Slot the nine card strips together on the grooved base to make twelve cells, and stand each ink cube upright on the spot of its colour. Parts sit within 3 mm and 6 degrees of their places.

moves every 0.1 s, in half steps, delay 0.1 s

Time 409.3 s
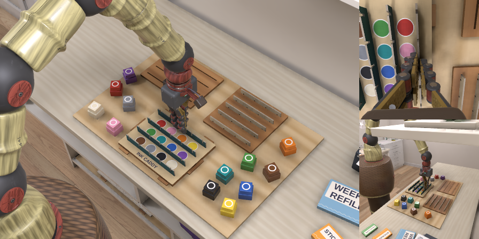C551 R478811500496600502569501572002e445653455

hold
hold
R496486499501500498500
R496474499
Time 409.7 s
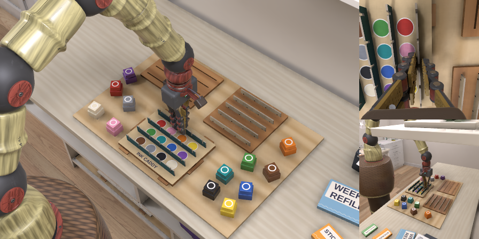C551 R478811500496600502569501572010e445653455

R501450498499500497500
R508428497497500497500
R538438495490500492500
R576474490483500483500
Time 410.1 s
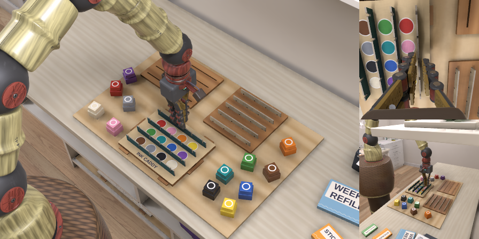C551 R479802500498600501569500572010e441646451

R600506489476500478500
R609516490475500476500
R603516488478500474500
R595514487480500475500
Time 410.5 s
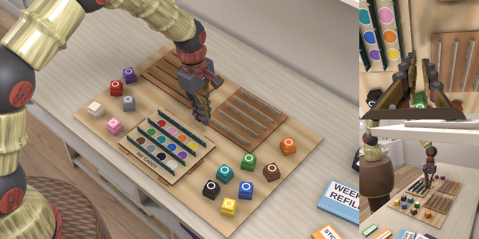C551 R498800498511598487569502572010e446651455

R568516490484500481500
R537522493492500488500
R512518496
hold
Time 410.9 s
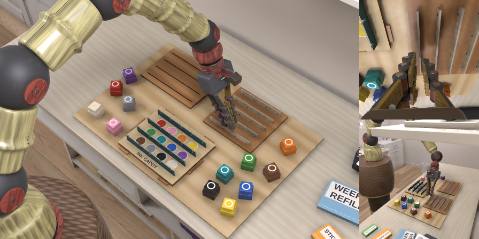C551 R513804496523594476570501572010e451660459

R498498499499500497500
hold
hold
hold
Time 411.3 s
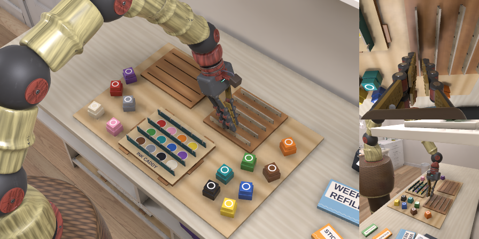C551 R513805496524594476570501572010e451661460

hold
R494510500500498500500
R490524503
R493528502
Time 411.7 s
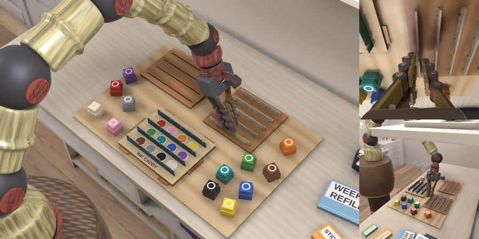C551 R513807496524594476569501572010e451662460

R497516501502500501500
R498506499
hold
hold
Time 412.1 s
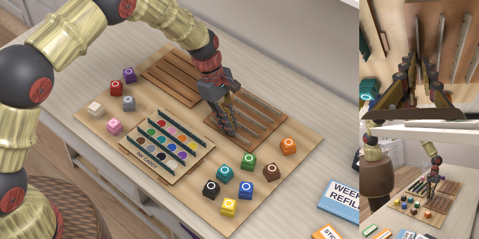C551 R512811497524594476569501572010e452665462

R498494499500500500490
R498496499
R498498499
hold
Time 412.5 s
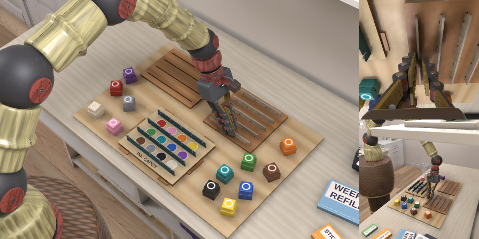C551 R512811497524594476569501572009e452665462

hold
hold
hold
hold
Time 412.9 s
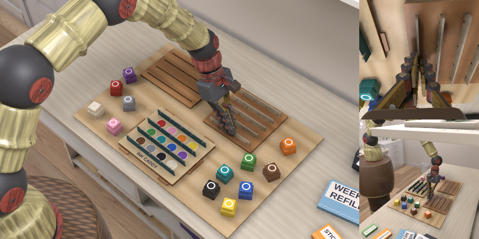C551 R512812497524594476569501572002e452665462

hold
R497480497
R493464497501502498500
R472446500501518498500
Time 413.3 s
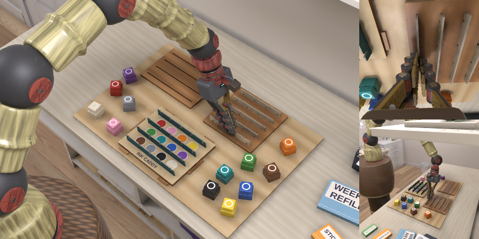C551 R512809497524594476569501572002e452664462

R447442504500536500500
R429454507499552502500
R418476507499560502500
R414494506499564502500
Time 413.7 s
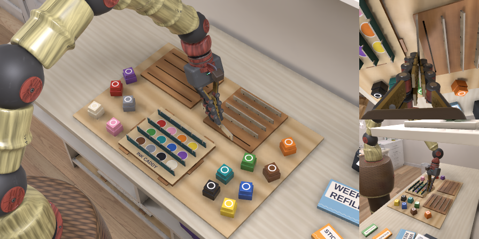C551 R501800498517594471586500550002e447657461

R414498506499564502500
R412498505499564502500
R412498507499564502500
R412498507500564500500
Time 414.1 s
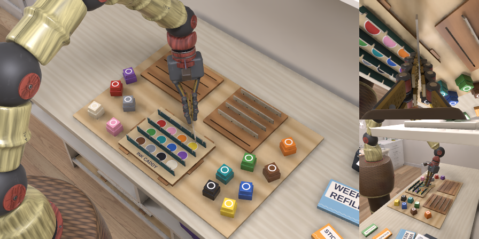C551 R484800500503594466600500507002e442657464

R412498507501564503500
R412498507501564503500
R414498508501564503500
R416498507500562500500
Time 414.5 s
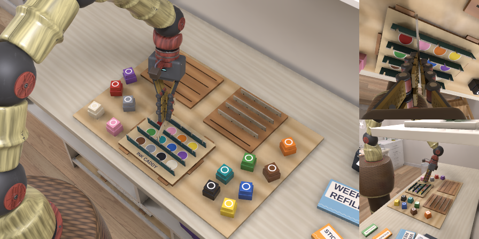C551 R466800501488594468593499462002e438656464

R422500507500558500500
R443506504499542502500
R467510502501524503500
R487508501
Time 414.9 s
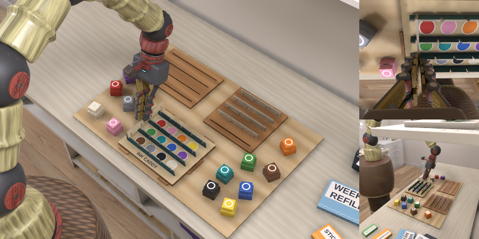C551 R452801503478594474574499433002e435653464

R496504499502504501500
hold
hold
hold
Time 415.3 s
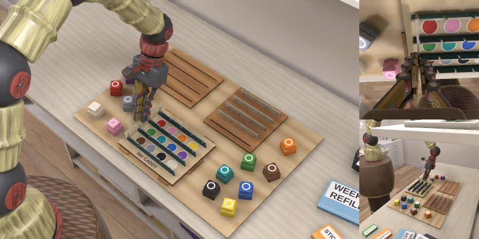C551 R451802503476594475572500431002e435654464

R501498498
R503504499
R503506499
R501508498
R499506497500500500500
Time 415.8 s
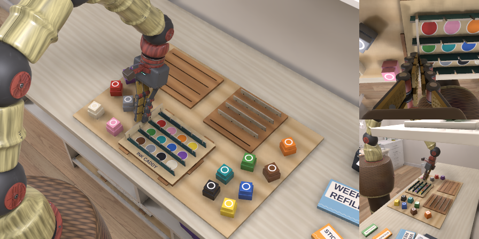C551 R452803503476594475572500431002e436655464

R497508497
R499508497
R499508497
R498508499
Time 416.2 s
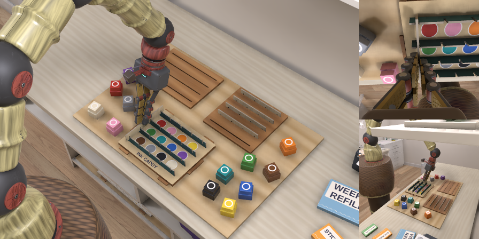C551 R452805503476594475572500431002e436656465

R498508499
R499506497
R499506497
R499504497
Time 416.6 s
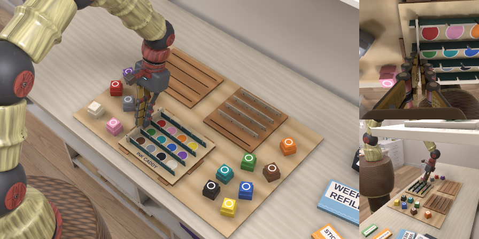C551 R452808503476594475572500431002e437658466

hold
hold
hold
R499498497500500500510
R499498497500500500504
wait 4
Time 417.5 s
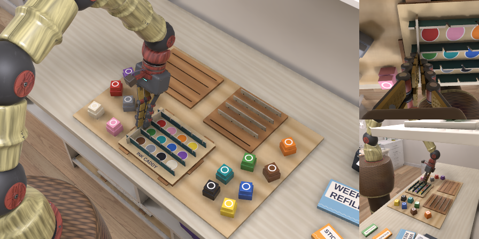C551 R452809503476594475572500431002e437659466

hold
hold
hold
hold
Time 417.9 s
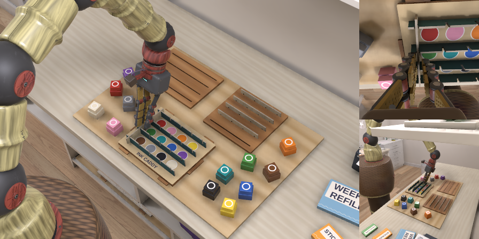C551 R452809503476594475572500431010e437659466

R498490499
R496476499
R503454499500498500500
R510434497500492500500
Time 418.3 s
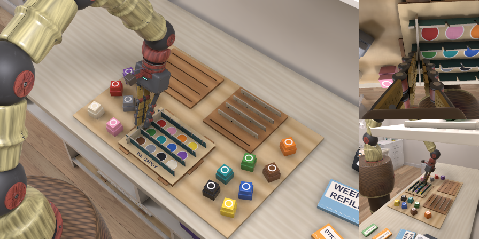C551 R452807503476594475572500431010e437657466

R533438498500478500500
R561466497500460500500
R581494496498446499500
R586506498498440499500
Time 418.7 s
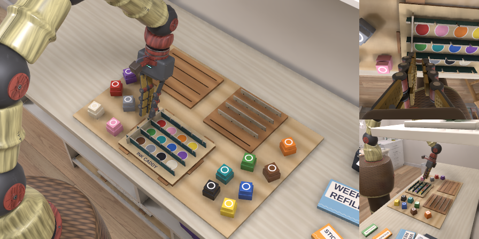C551 R459796503480594472582500443010e436652463

R588506499500440500500
R587504497500440500500
R586506494501440498500
R587506497501440498500
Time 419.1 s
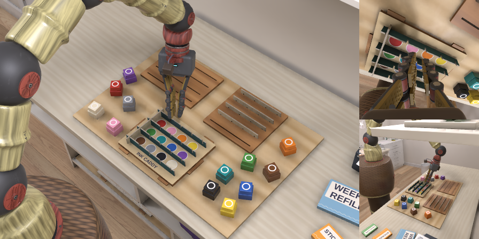C551 R477798503493594466598501482010e442657465

R589506497501440498500
R588504499501438498500
R587506497501438496500
R586506498501440496500
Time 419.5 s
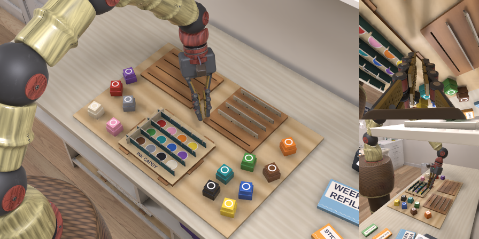C551 R496800502507594466597502526010e447661465

R582508497501442498500
R582508499501444498500
R565510499501454498500
R537516499501472498500
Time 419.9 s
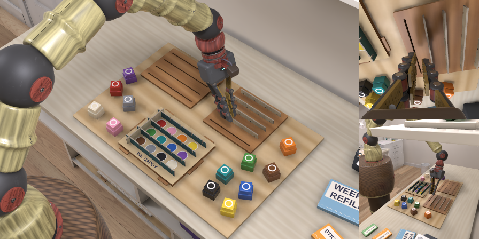C551 R514802502520594473578502563010e452663463

R511516500501488498500
hold
R498496499
hold
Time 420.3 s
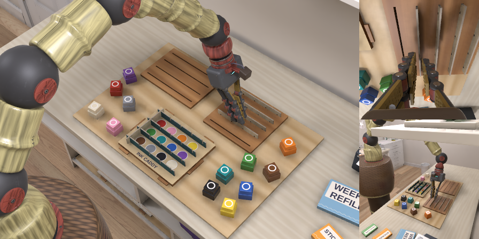C551 R519805502524594476569501572010e454665463

hold
R497514503501498498500
R493530506
R492530503
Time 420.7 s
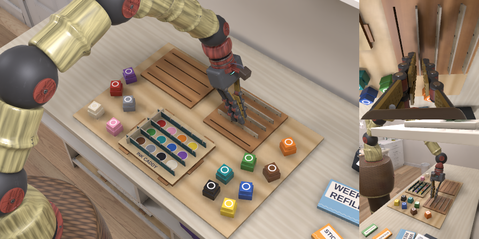C551 R520806502524594476569500572010e454666463

R495518502500500500490
R496506499
R497500497
hold
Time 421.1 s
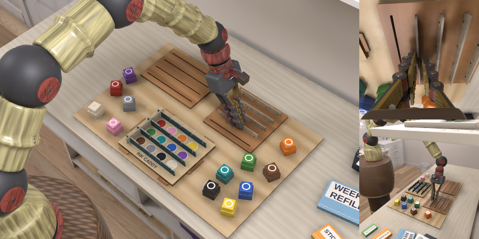C551 R519812503524594476569501573010e455669465

hold
hold
hold
hold
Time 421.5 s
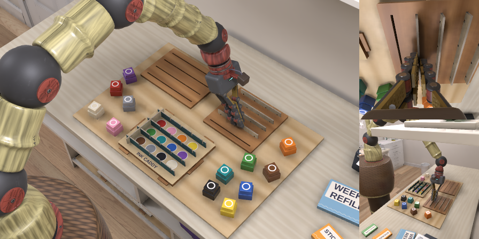C551 R519812503524594476569501573002e455669465

R498480499
R494462498500504500500
R474444496500518500500
R448440491500536500500
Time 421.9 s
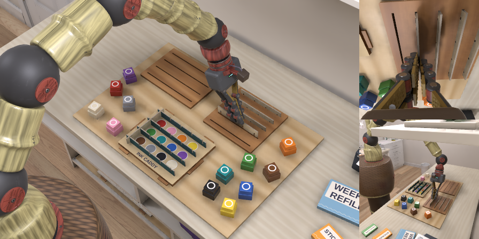C551 R518807503524594476571500571002e454667464

R429454490500552500500
R420476487500560500500
R415494487497562501500
R417498488499564502500
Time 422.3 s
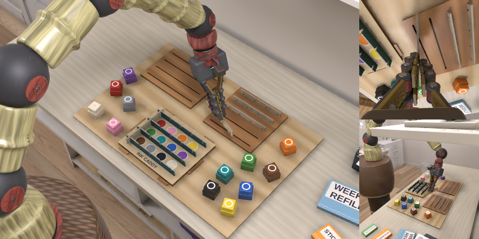C551 R503799501515594469592499540002e448660463

R417498488499564502500
R415498487499564502500
R413496486499564502500
R414496489502564501500
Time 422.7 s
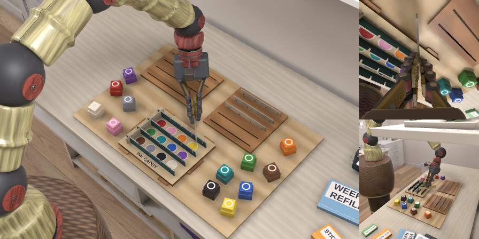C551 R486800499499594465600499496002e445659464

R415498487502564501500
R415498487501564503500
R418498490501562503500
R424500491499558502500
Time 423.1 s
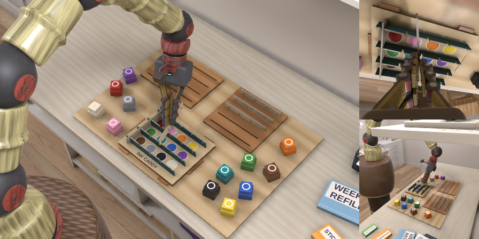C551 R469799497484594470588499452002e441655461

R445506492499542502500
R469510497499524502500
R486508497
R494504498500504500500
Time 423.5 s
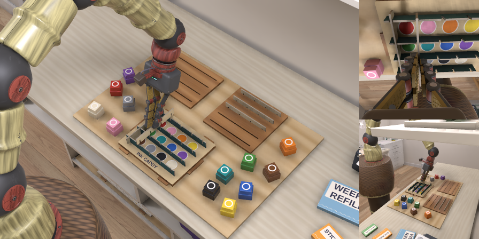C551 R459801496477594474573499431002e439653460

hold
hold
hold
hold
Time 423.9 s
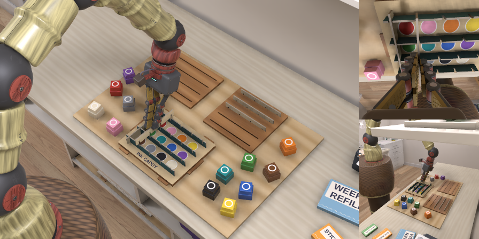C551 R459802496476594474572499431002e439653460

R499498497
R499502497502498501500
R497506497
R497508497
R499508497
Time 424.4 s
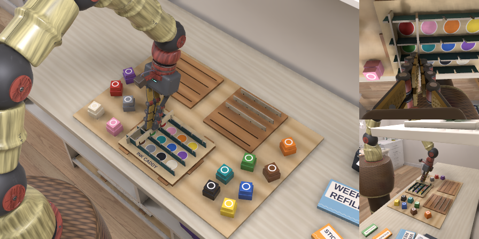C551 R459803496476594475573500431002e440654460

R498508499
R498508499
R498506499
R499506497
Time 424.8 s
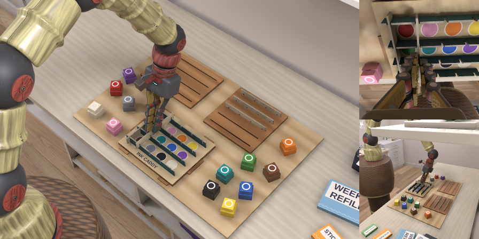C551 R459805496476594475573500431002e440655461

R499508497
R497508497
R498508499
R498508499
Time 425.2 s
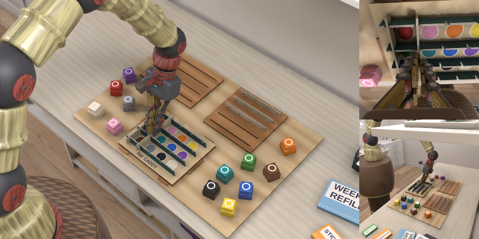C551 R459807495476594475573500431002e441657462

hold
hold
hold
hold
R498498499502500501510
